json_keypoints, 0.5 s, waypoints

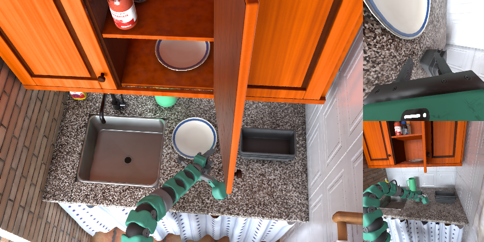R 620 -157 103, 71 -45 -55, 58 -8 81, 55. Camera -39 -207 1844, 43 10 -90, 10 -99 -7
{"arm": {"points": [535.6, -103.9, 168.5, 598.8, -154.3, 72.2, 642.0, -160.4, 132.8]}}

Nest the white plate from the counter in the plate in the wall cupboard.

{"arm": {"points": [514.7, 44.6, 116.5, 600.3, 6.6, 32.8, 628.7, -5.8, 100.7]}}
